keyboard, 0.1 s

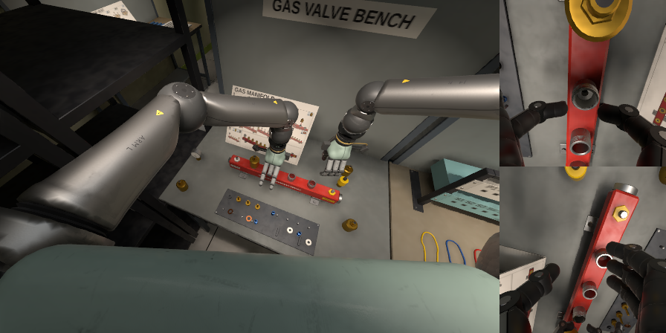R 308 575 378, -1 100 -1, -3 -1 -100, 55, tips 0 -37 144, 23 35 146, 0 36 147, -23 36 147. L 103 646 404, 1 100 1, 39 -1 92, 30, tips 0 25 128, 23 -95 136, 0 -23 130, -23 -94 135. Base. Head 2 57. Camera 753, 0 84 54, 100 0 0

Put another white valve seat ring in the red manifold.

L> d2 r3 s20 x1 ring 0 -1 -1
